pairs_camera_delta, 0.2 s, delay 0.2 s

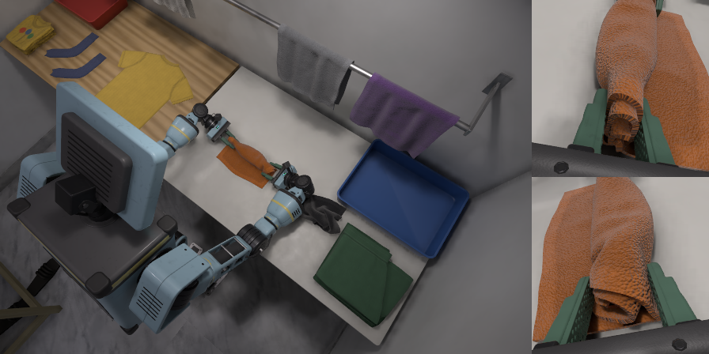R 11 -32 1343, -70 -33 64, 60 -75 26, 50. L -146 -152 1395, 73 65 21, -60 76 -25, 23. Base. Camera 1267, -5 -35 -94

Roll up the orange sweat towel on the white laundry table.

R: position x=+0 y=+0 z=+0 rotation rx=+0.0 ry=+0.1 rz=+0.0 grip=-10 | L: position x=+0 y=+0 z=+0 rotation rx=-0.1 ry=-0.2 rz=+0.0 grip=-5 | base forward=+0 left=+0 turn_left=+0.0
